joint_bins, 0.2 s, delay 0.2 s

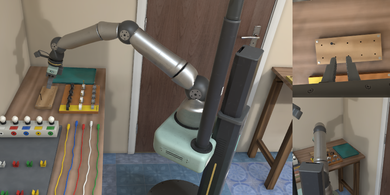R joints -11 55 4 61 6 50 -27, 743 193 95, 21 18 -96, 60 -80 -2, 20. Torso joints 457. Base. Camera -283 1067 866, 40 -75 -53, -85 -52 8

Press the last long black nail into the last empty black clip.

126 135 128 117 128 132 131 46 128 128 128 128
